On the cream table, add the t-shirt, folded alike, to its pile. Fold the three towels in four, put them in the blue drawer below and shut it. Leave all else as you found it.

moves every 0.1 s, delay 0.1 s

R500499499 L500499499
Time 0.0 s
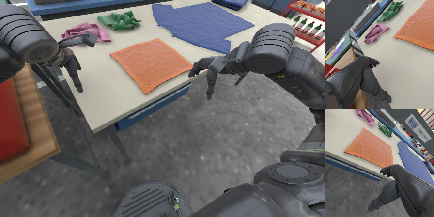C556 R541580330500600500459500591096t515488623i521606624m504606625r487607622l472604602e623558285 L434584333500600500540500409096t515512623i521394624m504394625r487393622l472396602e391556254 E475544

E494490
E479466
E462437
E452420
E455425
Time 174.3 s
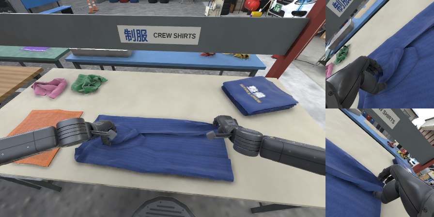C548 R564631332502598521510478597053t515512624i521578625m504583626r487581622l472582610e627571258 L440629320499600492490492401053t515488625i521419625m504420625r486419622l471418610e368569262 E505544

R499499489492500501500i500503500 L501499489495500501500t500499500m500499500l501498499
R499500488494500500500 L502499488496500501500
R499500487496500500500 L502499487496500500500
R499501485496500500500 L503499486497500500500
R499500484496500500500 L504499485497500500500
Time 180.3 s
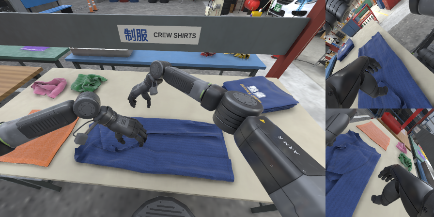C548 R472615360500600500400500510058t515510625i521583625m504583626r488583622l472585609e550566305 L468618310500600500400500509057t515489624i521417625m504417625r488416622l472415609e378574277 E505544

hold
hold
R502498498 L502499498
hold
hold
hold
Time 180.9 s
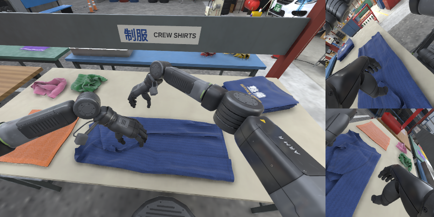C548 R472615360501600500400501510058t515510625i521583625m504583626r488583622l472585609e550566305 L468618310500600500400500509057t515489624i521417625m504417625r488416622l472415609e378574277 E505544

B500503500
B498510500
B496521500
B494532500
B493542499
B491549499
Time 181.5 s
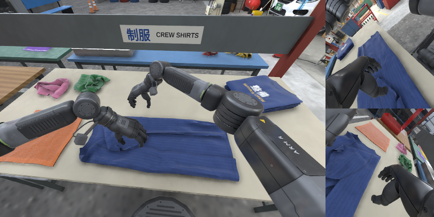C548 R471615360500600500400500510058t515510625i521583625m504583626r488583622l472585609e546566304 L467618310500600500400500509057t515489624i521417625m504417625r488416622l472415609e374574277 E505544

B490553500
L500499499 B490556500
B491556499
R502499499 B491554499
B491550500
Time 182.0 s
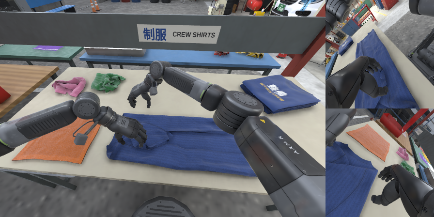C548 R472615360501600500400501510058t515510625i521583625m504583626r488583622l472585609e547566305 L468618310500600500400500509057t515489624i521417625m504417625r488416622l472415609e375574277 E505544

B492544500
B494535500
B495525500
B497514500
hold
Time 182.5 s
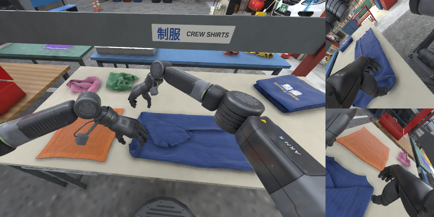C548 R473615360501600500400501510058t515510625i521583625m504583626r488583622l472585609e552566305 L469618310500600500400500509057t515489624i521417625m504417625r488416622l472415609e379575278 E505544

hold
hold
hold
hold
hold
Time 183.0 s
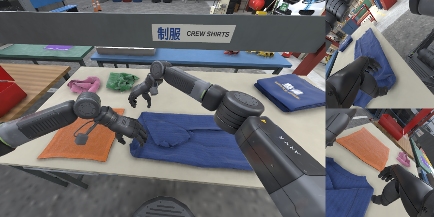C548 R472615360500600500400500510058t515510625i521583625m504583626r488583622l472585609e550566305 L468618310500600500400500509057t515489624i521417625m504417625r488416622l472415609e377574277 E505544

hold
hold
R502503499 L501503499
R501509498e499502500 L501509499
R501516498e499503499 L501515498
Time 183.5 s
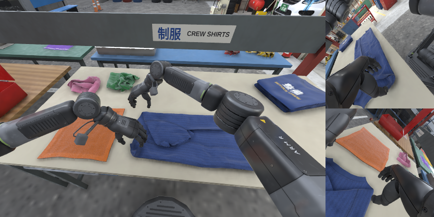C548 R472616360500600500400500510058t515510625i521583625m504583626r488583622l472585609e550567305 L468619310500600500400500509057t515489624i521417625m504417625r488416622l472415609e378575277 E505544

R502520498e499506499 L501518498
R503523498 L501520499
R502523499500500501500 L501520499
R501522499 L501519499
R501521499 L501518499
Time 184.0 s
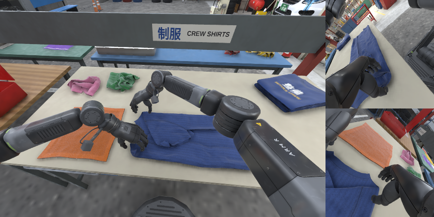C548 R473628359500600500400500510058t515510625i521583625m504583626r488583622l472585609e549572303 L468629310500600500400500509057t515489624i521417625m504417625r488416622l472415609e378579276 E505544

R501517499 L501515499
R501512499 L500510499
R501506499 L500505499
Lm500499501
L500503499500500501500
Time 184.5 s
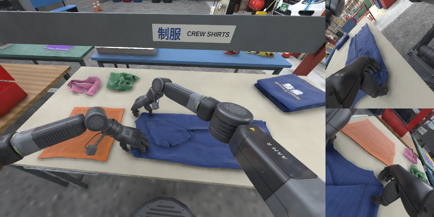C548 R473634360500600500400500510058t515510625i521583625m504583626r488583622l472585609e547575303 L468634310501600500400501509057t515489624i521417625m504418624r488416622l472415609e379580276 E505544

R501503499t501501500
Lm500498501
R502503499t501505500i500495500m500495500r500495500l500495500 Lt500494500i500506500m500504501r500505500l500506500
R503503499 L502503499
R504503499i500495500m500495500r500495500l500495500 L503503499r500505500l500506500
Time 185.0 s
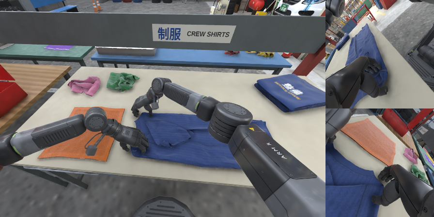C548 R473634360501600500400501510053t515511624i521579625m504580626r488580622l472581609e547575303 L469634310501600500400501509050t515485624i521420625m504420625r488420622l472420609e379581276 E505544

R505503499t500505500i500495500m500494500r500495500l500495500 L502503499t500496500i500505500m500504500r500505500l500506500
R505503499t500505500i500495500m500494500r500495500l501495500 L502503499t500496500i500505500m500504500r500505500l500506500
R505503499m500494500r500495500l501495500 L502503499m500504500r500505500l500506500
R504503499t500504500i500496500m500494499r500495500l500495500 L503503499t500496500i500504500r500506500l500506500
R505503499t500504500i500496500m500494499r500495500l500496500 L503503499i500504500m500504501r500506500l500506500
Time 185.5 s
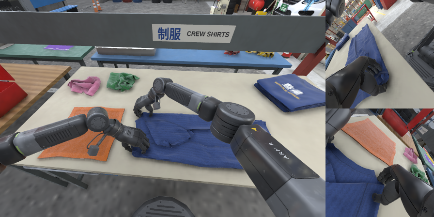C548 R474634360500600500400500510040t515517624i521573625m504571625r488573622l473574609e549575303 L470634310501600500400501509040t515480624i521425625m504426624r488427622l472428609e380581277 E505544

R505503499t500504500i500496500m500495500r500495500l500495500 L502503499t500496500r500506500l500505500
R505503499t500504500i500496500m500496500r500495500l500495500 L502503499t500496500i500503501m500503501r500506500l500505500
R504503498t500504500i500496500m500496500r500495500l500495500 L503503499t500496500i500503501m500504501r500506500l501505500
R505503499t500504500i500496500m500495500r500495500l500495500 L503503499t500496500i500503501m500504501r500506500l501505500
R505503499i500496500m500495500r500495500l500495500 L502503499t499495500i500504500m500504500r500506500l500505500
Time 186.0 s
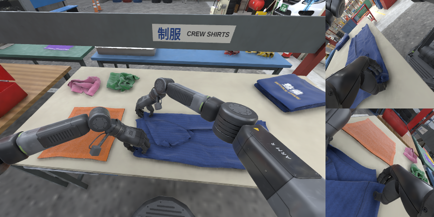C548 R476634359500600500400500510028t514523624i521567625m504565625r488565622l472566609e551575303 L472634310501600500400501509029t516476624i521431625m504432625r488437622l473437609e381582278 E505544

R505503499t501504501i500495500m500495500r499495500l500495500 L502504499i500505500m500504500r500506500l500505500
R505503499i500495500m500494500r500495500l500495500 L503504499t500495500i500505500m500504500r500506500l500505500
R505503499t500504501i500495500m500494500r500495500l500494500 L503504499t500494500i500505500m500504501r500506499l500505500
R505504499t500505500i500495500m500494499r500495500l500494500 L503504499t500493500i500505500m500504501r500506499l500505500
R505504499t500505500i500495500m500493499r500495500l500494500 L502504499t500492499i500504500m500504500r500506500l500505500
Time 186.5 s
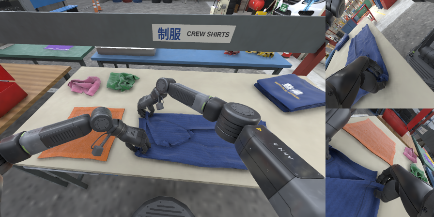C548 R477634359500600500400500510016t514528624i521560625m504558626r488557622l472558609e553575303 L474634310501600500400501509018t515472625i521438625m504439625r487445622l472444609e382583279 E505544

R505504499t501506500i500495500m500493499r500494500l500494500 L502504499t500492499i500504500m500504500r500505500l500505500
R505504499i500495500r500494500l501494500 L502504499t500492499i500504500m500504500r500505500l500505500
R505504499t501506500i500495500m500493499r500494500l501495500 L502504499t500492499i500504500m500504500r500505499
Rt500506500i500494500m500493499r500495499 Lt500498499i500504500m500504500
Rt500506500i500494499 Lt500498499i500505500m500504500
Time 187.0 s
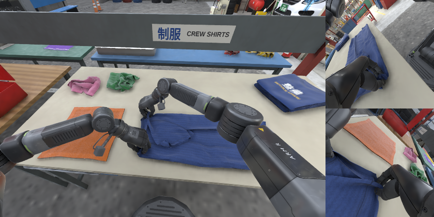C548 R479634359500600500400500510004t514533625i521554626m503552627r487549622l473549610e554576303 L475634310501600500400501509009t515468625i521444625m504445625r487452622l472451609e382583280 E505544

Rt501502500i500493499m501498499 Li500505500m500504501
Rt502520493i499489496m501492496r500499500 Li501500500m500504500
Rt505536483i498481491m502487493 Li500499499m500505500
Rt507547473i497475487m502483491 Lm500505500
Lt500494499i500501500m501500500
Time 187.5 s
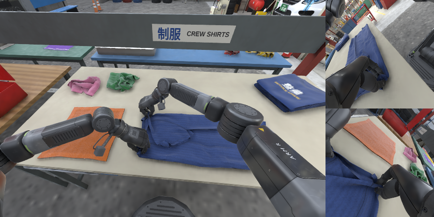C548 R479634359500600500400500510000t515536625i521550626m506552627r487547621l473549610e554576303 L475634310501600501400501509008t515470625i521445625m504449625r487453621l472451609e382583280 E505544

Lt502477493i499510497m501504498
Rt507545473i497474486 Lt504461483i499518493m501508495
Rm503483491 Lt506454474i498523488m501512493
hold
Li494519490
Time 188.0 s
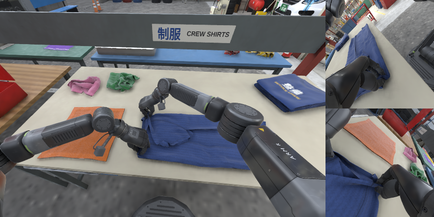C548 R479634359500600500400500510000t515537624i521550626m503550627r487547621l473549610e555576303 L475634310501600501400501509000t515464624i524449624m502449624r487453621l472451609e382583280 E505544

Lt507456475i496522489
Lm504513494
Lt508456474i498523488
Lt508455474i497523488m504514494
R502502500 L500502500
R503496500 L501495500i498524488m504514493
R505487499e508490502 L503487499
R508476499 L507476498m503515492
